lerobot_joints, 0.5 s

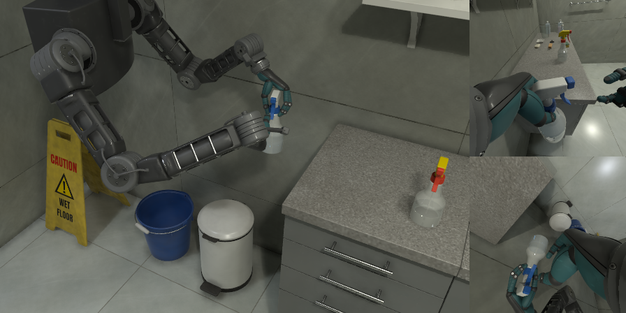R joints 34 20 -18 88 -99 95 -51, 560 -67 1041, 4 100 -1, -15 0 -99, 23, tips 15 21 125, 15 73 125, 7 44 74, -10 41 66. L joints 27 13 -24 110 23 -86 49, 564 58 1014, -1 -46 -89, -99 -9 6, 22, tips 16 -29 124, 21 -65 125, 5 -68 125, -12 -61 122. Torso joints 390. Base. Camera 743 -1195 1759, -19 78 -59, 97 24 -1
{"right_j1.pos": 34.2, "right_j2.pos": 20.2, "right_j3.pos": -18.4, "right_j4.pos": 88.3, "right_j5.pos": -99.3, "right_j6.pos": 94.6, "right_j7.pos": -51.1, "right_grip.pos": 24, "right_thumb_x.pos": 14.7, "right_thumb_y.pos": 20.7, "right_thumb_z.pos": 124.5, "right_index_x.pos": 15.3, "right_index_y.pos": 73.4, "right_index_z.pos": 125.4, "right_middle_x.pos": 6.6, "right_middle_y.pos": 43.8, "right_middle_z.pos": 74.3, "right_ring_x.pos": -9.9, "right_ring_y.pos": 40.6, "right_ring_z.pos": 65.5, "left_j1.pos": 27.3, "left_j2.pos": 12.8, "left_j3.pos": -24.4, "left_j4.pos": 110.2, "left_j5.pos": 22.6, "left_j6.pos": -86.3, "left_j7.pos": 48.8, "left_grip.pos": 23, "left_thumb_x.pos": 15.6, "left_thumb_y.pos": -29.2, "left_thumb_z.pos": 124.1, "left_index_x.pos": 20.8, "left_index_y.pos": -65.3, "left_index_z.pos": 124.9, "left_middle_x.pos": 4.8, "left_middle_y.pos": -67.8, "left_middle_z.pos": 125.0, "left_ring_x.pos": -12.2, "left_ring_y.pos": -61.3, "left_ring_z.pos": 121.5, "t1.pos": 389.6, "forward.pos": 0.0, "left.pos": 0.0, "turn_left.pos": 0.0}

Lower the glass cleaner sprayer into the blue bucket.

{"right_j1.pos": 34.5, "right_j2.pos": 20.2, "right_j3.pos": -18.3, "right_j4.pos": 87.9, "right_j5.pos": -99.3, "right_j6.pos": 94.7, "right_j7.pos": -51.3, "right_grip.pos": 24, "right_thumb_x.pos": 14.8, "right_thumb_y.pos": 20.4, "right_thumb_z.pos": 124.5, "right_index_x.pos": 15.3, "right_index_y.pos": 73.4, "right_index_z.pos": 125.3, "right_middle_x.pos": 6.6, "right_middle_y.pos": 43.3, "right_middle_z.pos": 73.6, "right_ring_x.pos": -9.9, "right_ring_y.pos": 41.0, "right_ring_z.pos": 65.4, "left_j1.pos": 27.7, "left_j2.pos": 12.6, "left_j3.pos": -24.5, "left_j4.pos": 109.7, "left_j5.pos": 22.6, "left_j6.pos": -86.2, "left_j7.pos": 48.8, "left_grip.pos": 8, "left_thumb_x.pos": 18.3, "left_thumb_y.pos": -54.4, "left_thumb_z.pos": 115.5, "left_index_x.pos": 20.8, "left_index_y.pos": -49.1, "left_index_z.pos": 120.2, "left_middle_x.pos": 5.2, "left_middle_y.pos": -56.9, "left_middle_z.pos": 121.1, "left_ring_x.pos": -12.2, "left_ring_y.pos": -61.2, "left_ring_z.pos": 121.5, "t1.pos": 389.7, "forward.pos": -101.3, "left.pos": 27.1, "turn_left.pos": 6.8}
